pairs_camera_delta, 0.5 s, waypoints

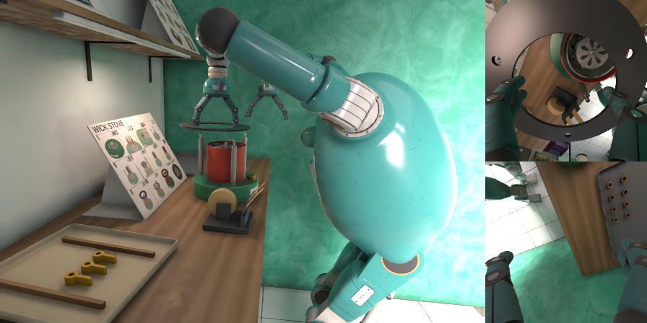R 102 -193 1327, -3 97 24, -91 -12 39, 126, tips 0 -86 139, 12 85 140, -12 84 140. L -85 -121 1005, -5 97 23, 93 -4 37, 116, tips 0 65 146, 12 -68 147, -12 -68 147. Base. Camera 386, 4 -97 -24

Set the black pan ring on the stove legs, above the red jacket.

R: position x=+0 y=+0 z=-1 rotation rx=+0.0 ry=+0.0 rz=+0.0 thumb thumb_x=+0 thumb_y=+0 thumb_z=+0 index index_x=+0 index_y=+0 index_z=+0 middle middle_x=+0 middle_y=+0 middle_z=+0 | L: position x=+33 y=+6 z=+65 rotation rx=-0.4 ry=+9.7 rz=+2.0 grip=+10 thumb thumb_x=+0 thumb_y=+16 thumb_z=-5 index index_x=+0 index_y=-12 index_z=-5 middle middle_x=+0 middle_y=-11 middle_z=-4 | base forward=+0 left=+0 turn_left=+0.0
